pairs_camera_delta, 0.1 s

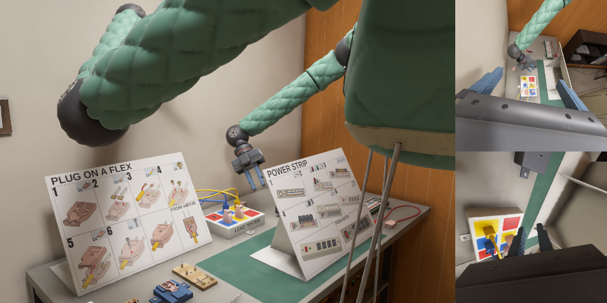R 107 117 1304, 34 84 -42, 86 -46 -22, 24. L -128 -253 1129, 66 52 54, 55 15 -82, 110. Base. Camera 517, 0 -98 -21

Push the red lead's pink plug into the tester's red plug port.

R: position x=+24 y=+6 z=-3 rotation rx=-3.0 ry=+16.6 rz=-5.7 | L: position x=+0 y=+0 z=+0 | base forward=+0 left=+0 turn_left=+0.0
